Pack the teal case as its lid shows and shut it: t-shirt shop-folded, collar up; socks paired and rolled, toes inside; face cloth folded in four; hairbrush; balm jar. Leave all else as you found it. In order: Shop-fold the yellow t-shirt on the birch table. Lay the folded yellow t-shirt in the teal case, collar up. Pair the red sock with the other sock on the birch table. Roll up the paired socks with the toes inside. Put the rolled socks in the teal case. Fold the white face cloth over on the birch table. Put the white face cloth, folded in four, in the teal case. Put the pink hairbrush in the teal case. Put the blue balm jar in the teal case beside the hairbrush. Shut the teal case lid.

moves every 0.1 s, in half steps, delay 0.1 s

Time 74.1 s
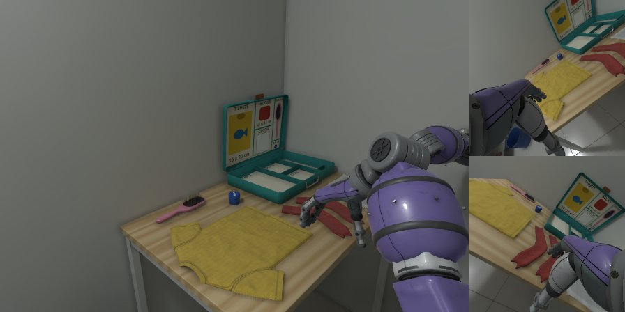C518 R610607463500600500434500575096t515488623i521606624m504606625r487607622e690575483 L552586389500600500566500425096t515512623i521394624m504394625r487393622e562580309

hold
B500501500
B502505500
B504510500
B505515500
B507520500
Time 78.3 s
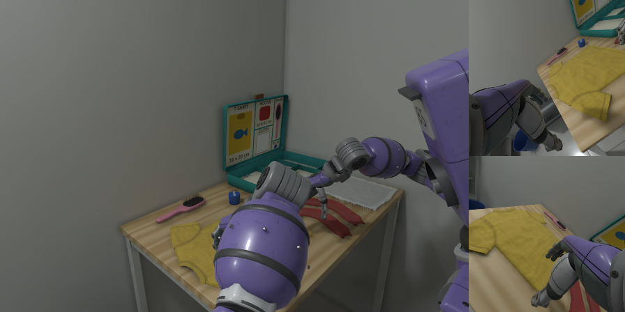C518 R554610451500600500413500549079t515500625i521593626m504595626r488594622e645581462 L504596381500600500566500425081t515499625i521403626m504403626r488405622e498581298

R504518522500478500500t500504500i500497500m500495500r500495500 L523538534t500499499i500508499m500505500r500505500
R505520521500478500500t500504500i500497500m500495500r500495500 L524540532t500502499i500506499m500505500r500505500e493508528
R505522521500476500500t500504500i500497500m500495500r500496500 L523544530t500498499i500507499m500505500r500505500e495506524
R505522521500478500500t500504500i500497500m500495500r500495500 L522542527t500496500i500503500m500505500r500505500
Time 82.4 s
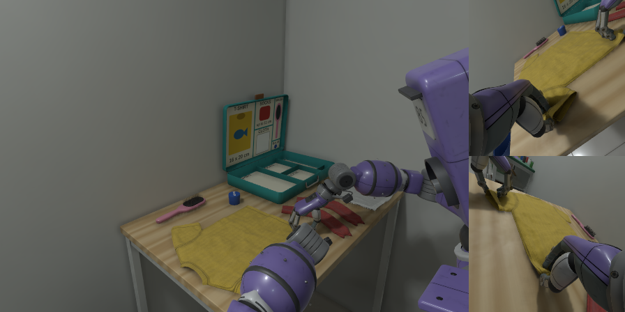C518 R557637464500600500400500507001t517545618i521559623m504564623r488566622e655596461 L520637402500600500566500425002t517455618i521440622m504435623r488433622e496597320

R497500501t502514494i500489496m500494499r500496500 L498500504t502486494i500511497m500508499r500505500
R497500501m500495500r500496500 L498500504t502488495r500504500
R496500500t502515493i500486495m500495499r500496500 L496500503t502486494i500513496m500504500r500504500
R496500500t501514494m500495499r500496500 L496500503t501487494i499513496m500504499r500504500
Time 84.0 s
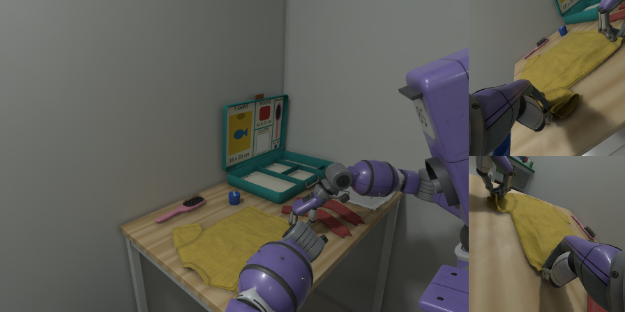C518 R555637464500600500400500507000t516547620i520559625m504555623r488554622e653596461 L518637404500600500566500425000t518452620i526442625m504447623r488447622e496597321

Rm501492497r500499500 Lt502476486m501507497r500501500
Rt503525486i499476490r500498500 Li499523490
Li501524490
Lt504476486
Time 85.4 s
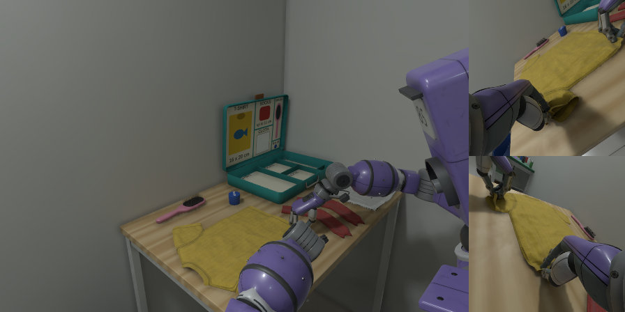C518 R555637464500600500400500507000t517547621i523558626m504553624r488550622e653596461 L519637404500600500566500425000t515452620i520441626m504445624r488449622e496597321

R499492502496500496500 L494480504496500498500
R496486503496500496500 L492472507497500496500i500525489
R496482503496500496500 L493470510497500496500
R494480504495500493500 L490468511497500496500m501509496
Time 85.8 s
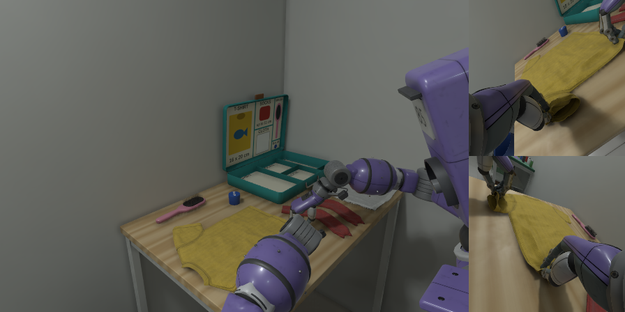C518 R554635465502600497400503507000t517547621i523558626m504553623r488550622e650595461 L517633405502600499566498425000t515452620i520440626m503445624r488449622e496594322

R493482505493500492500t503526485e479482503 L487468512497500496500
R494484508493500492500 L486468515496500496500
R494484508491500491500 L482468518496500496500m501510495
R490484511489500490500m501493497 L478468522496500496500
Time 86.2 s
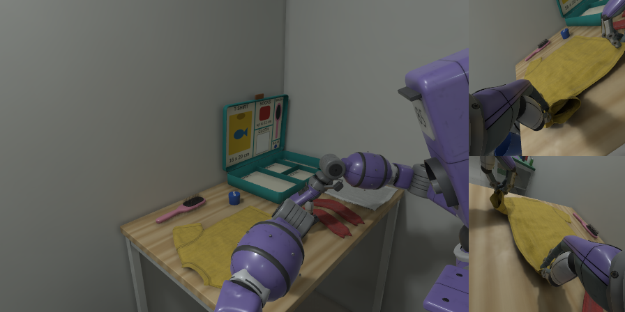C518 R553631466508599493401508506000t517547621i523558626m504553623r488550622e647592462 L515627407504600496566494425000t514452620i519441626m503446625r488449622e495592324

R488484510489500490500 L474470525494500495500e502478523
R487488512490500488500 L474472529494500495500e502480528
R487492512490500488500t503527485 L472478529496500496500e504486529
R488498510490500488500 L472486529494500495500e504490529
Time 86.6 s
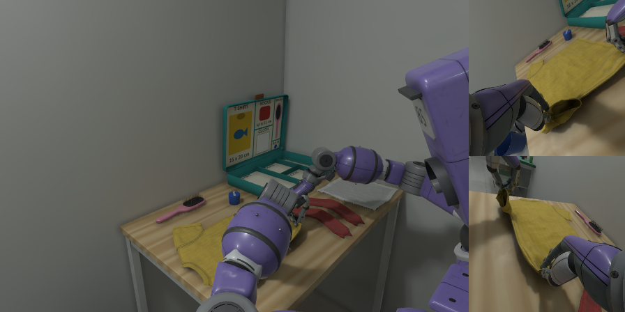C518 R552628468515598485401516505000t517547621i523558626m504553624r488550622e640590462 L510620413508599492566488426000t514452620i519440626m503446625r488449622e496588330

R490496511489500490500m500492496 L470488528494500495500
R490500511489500490500i496475489 L473492527494500495500
R490498511491500491500 L473494527494500495500
R491498509493500492500r500499500 L475498523494500495500
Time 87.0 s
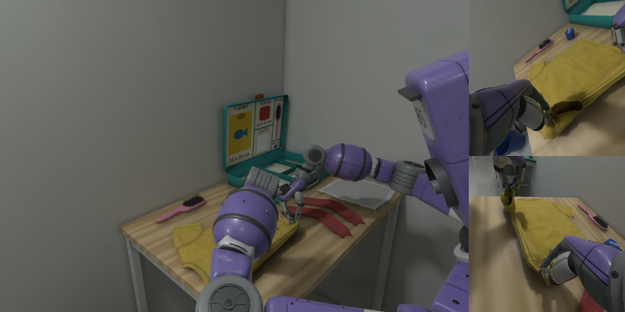C518 R549627470523594476403525503000t517548621i523558626m503552624r488550622e630589460 L504617419513598486565481426000t514452620i519440626m503446625r488449622e497586338

R492500507493500492500t503527484i496474488 L475498523496500496500
R492500507493500492500 L477498524496500496500
R492500507494500495500 L480498521496500496500
R496500504497500496500 L489500513
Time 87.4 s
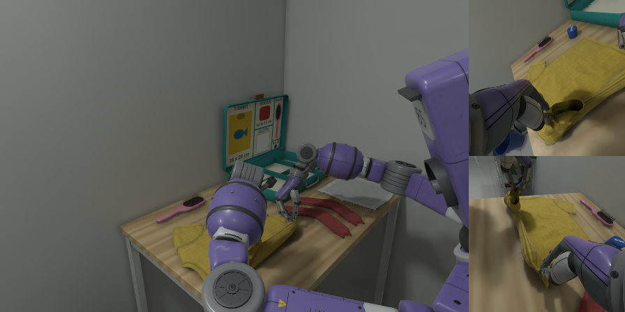C518 R548627471529591471405530502000t517548621i523558626m503552624r488549622e623588459 L499616424517597482564475427000t514452620i519440626m503446625r488449622e499585344

L496500503
L498500499
hold
hold
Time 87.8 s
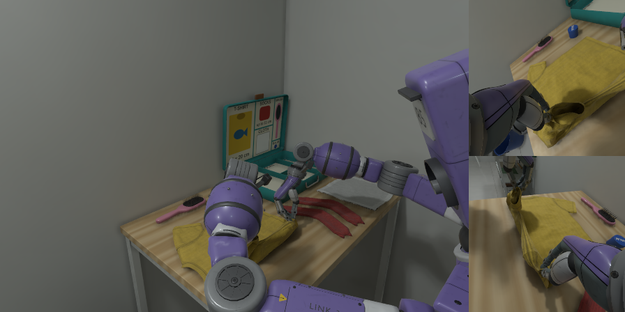C518 R547627472530591470405532501000t517548621i523558626m503552624r488549622e622588458 L498616425518597482564475427000t514452620i519440626m503446625r488449622e499585344

hold
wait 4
R497500505 L492502507499500497500
R494500508498500499500 L486504515
R490502511 L480506521498500499500
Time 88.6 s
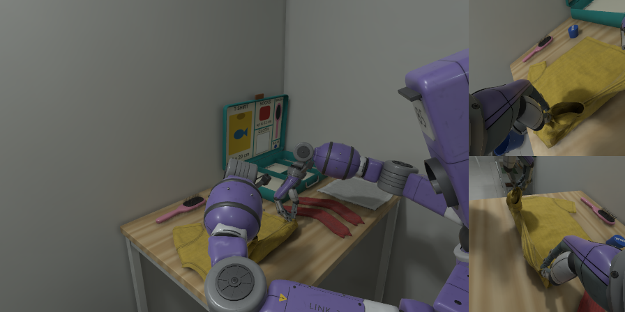C518 R547627472530591470405532502000t517548621i523558626m503552624r488549622e621588458 L497617426519596481563474427000t514452620i519440626m503446625r488449622e500585346

R492502512 L479506521498500499500
R494502513 L479508521498500499500
R492504512 L478510522498500499500
R489506513 L476514526498500499500
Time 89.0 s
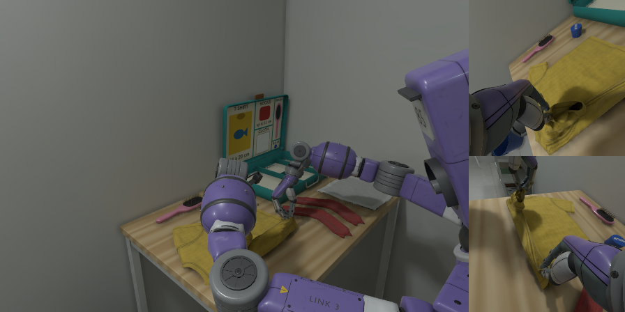C518 R546627474530590469405532501000t517548621i523558626m503552624r488549622e618587457 L493618430519596480563472428000t514452620i519440626m503446625r488449622e501585349

R490506515498500499500 L476516526499500497500
R491506513 L475518523499500497500
R491506513 L475518523498500499500
R492506512 L478520522
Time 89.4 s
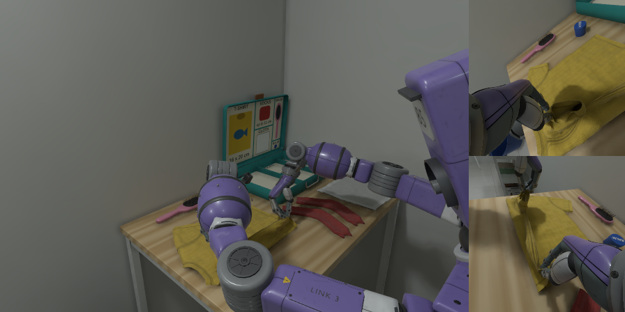C518 R543629478530590468405532501000t517548621i523558626m503552624r488549622e611587454 L487622436522595478563469428000t514452620i519440626m503446625r488449622e505586358

R492508512 L479520521
R495510511502500501500 L479522519
R495510511 L482524518
R496510509502500501500 L485524517500500500500
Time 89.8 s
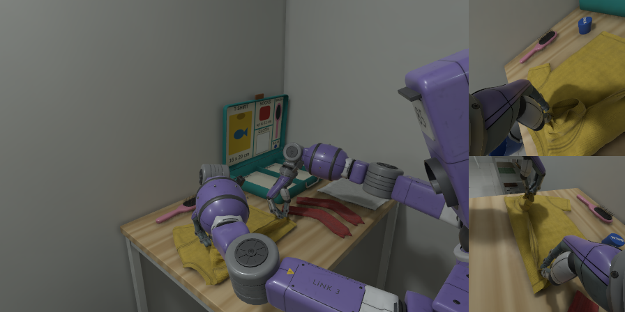C518 R542630480530590469405532501000t517548621i523558626m503552624r488549622e607587452 L482626441521595478562469428000t514452620i519440626m503446625r488449622e508586363

R496510507 L487522513
R496512507 L487522512
R495510506 L488520510
R497506505 L492512507
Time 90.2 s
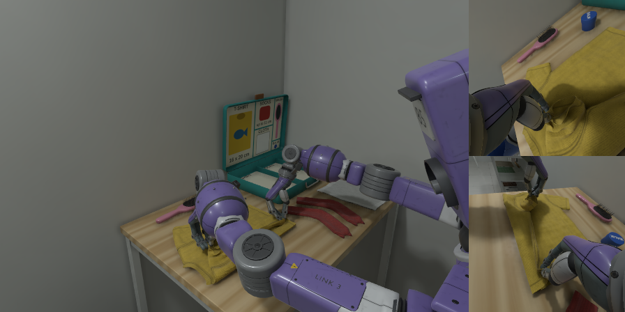C518 R541633482530590469405531501000t517548621i523558627m503552624r488549622e604587450 L480631443522595478562469428000t514452620i519440626m503446625r488449622e511587367

hold
L500500500
hold
hold
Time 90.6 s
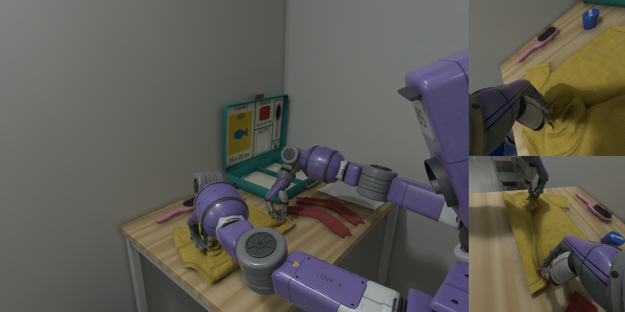C518 R541633482530590469405532501000t517548621i523558627m503552624r488549622e602586449 L479632444521595478562469428000t514452620i519440626m503446625r488449622e512588368

hold
hold
R502500496 L502502496498500499500
R504502496498500499500 L504504496
R507504495497500496500 L507504495497500496500
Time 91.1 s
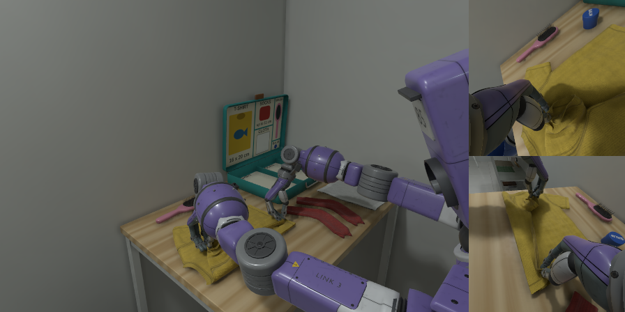C518 R541633482530591470405532501000t517548621i523558627m503552624r488549622e603587449 L479632444522595477562469428000t514452620i519440626m503446625r488449622e512588368

R506504492497500496500 L506504492496500496500
R508504493497500496500 L507506490496500496500
R509502496 L509506491496500496500
R507502495496500498500 L508506493e496496496
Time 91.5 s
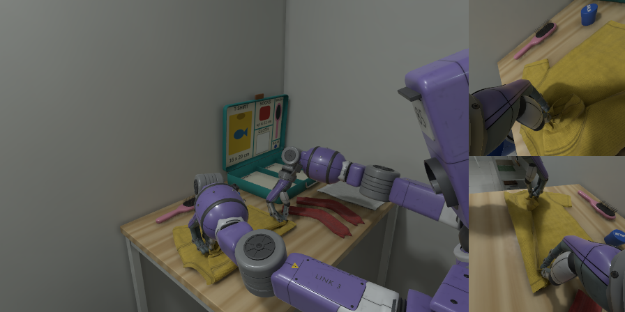C518 R543634480532589468406534501000t517548621i523558626m503552624r488549622e605588451 L481633442524594475562465429000t514452620i519440626m503446625r488449622e511588368

R505502494 L507504495497500496500
hold
hold
hold
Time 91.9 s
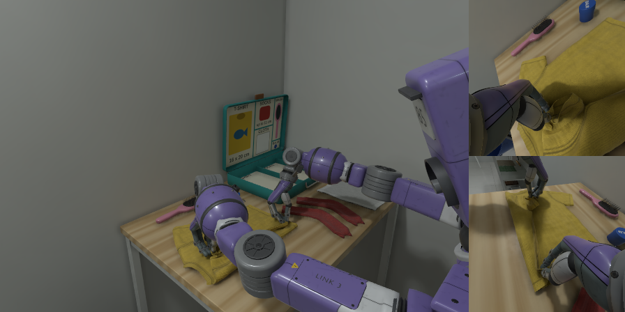C518 R544634479532588466406534500000t517548621i523558626m503552624r488549622e607588452 L482634441526593473561462430000t514452620i519440626m503446625r488449622e511588367

L500500500
hold
R496498504t501519490i497480491m501495497r500502500 L496500504t504483492i501520492m502507497r500499500
R494498508t499502499i498490496m501501500r500506500 L492498507t502499500i501509497m501500499r499495500
R492498507504500502500t498489503i499499499m501506502r500508500 L493498510501500503500t500511503i500502499m501497500r500492500
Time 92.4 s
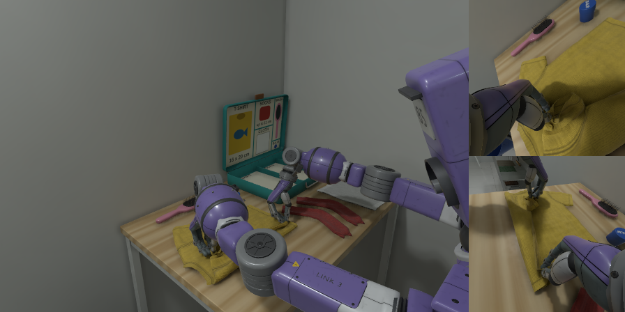C518 R543634480532588466406534500000t516548621i522559626m504552624r488550622e606588451 L482634441526593473561462430000t516452621i522441626m504445625r488449622e512588368

R494496508505500503500t498488503 L494498508t499513504m500497500
R495496506504500504500t498484503i499503499m500508501r500507500 L495496506503500504500t499516503i499498499m500494500r500494500
R494496504504500504500t500493501i500502500m500503500r500503500 L496496504t500508501i500497500m500496500r500497500
R494498504506500505500t500494500i500506500m500505500r500506500 L496498504504500502500t500505500i500495500m500495500r500495500
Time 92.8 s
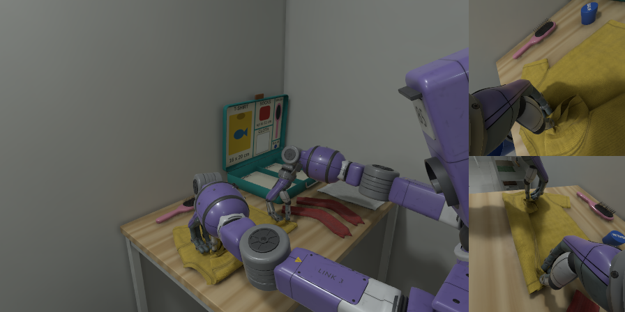C518 R542633482530590469405532501012t514533625i521559625m504560626r488559622e604587450 L480633443524594474562465430012t515467624i521441625m504440625r488440622e514587370

R494496504505500507500t501500499i500502500m500501499r500502500 L495498506504500502500t500501500m500498500r500497500
R494496504505500507500t500495500i500506500m500506500r500507500 L495498506503500504500t500504500i500494500m500495500r500495500
R491494504505500507500t500498500i500502500m500502500r500502500 L495496506503500504500t500502500i500497500m500497500r500497500
R489494508509500509500t500493500i500507500m500506500r500507500 L494494508504500504500t500506500i500494500m500494500r500494500
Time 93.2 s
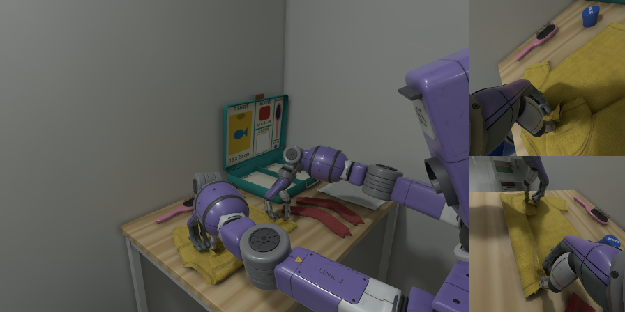C518 R540633483526593473404528502020t515529624i521564625m504565625r488565622e608588452 L479633444523594476562467429021t515471624i521435625m504435625r488435622e514587370

R487494509513500511500t500498500i500502500m500502500r500502500 L490494511507500508500t500503500i500498500m500498500r500497500
R484494514517500515500t500494500i500506500m500506500r500506500 L486494515513500513500t500506500i500495500m500495500r500495500
R481492520519500521500t500498500i500502500m500502500r500502500e534500517 L479494519518500518500t500502500i500498500m500498500r500498500
R482492518519500521500t500494500i500506500m500505500r500505500 L482490518520500519500t500505500i500495500m500495500r500495500
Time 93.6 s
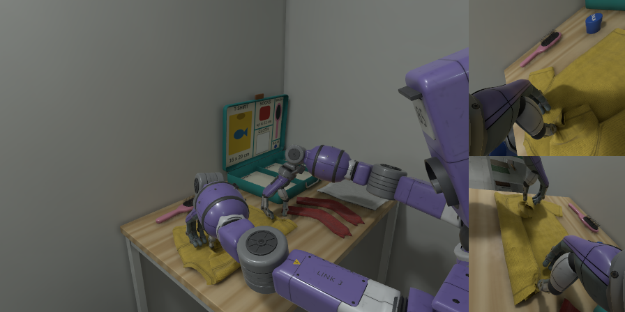C518 R536631486515598485401516505032t515524624i521570625m504570625r488571622e614588455 L476632448514598485565480426032t515477624i521430625m504430625r488429622e511588367

R483490516519500521500i500504500m500504500 L485488517518500518500
R485486513516500517500 L487484512515500514500
R488482510512500513500 L491482509513500511500
R491478509509500509500 L490476506511500510500
